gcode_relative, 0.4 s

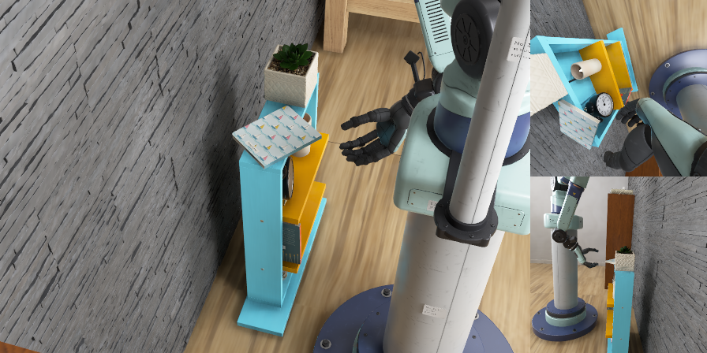R 195 238 549, -53 84 -10, 18 -1 -98, 60, tips 15 9 124, 21 84 125, 4 85 125, -12 85 122, -28 86 110. Camera -894 64 1608, 65 21 -73, 29 -96 -2

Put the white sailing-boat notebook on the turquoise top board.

G91 G1 X0.2 Y-0.4 Z0.3 A0.0 B0.0 C0.0 S60.4
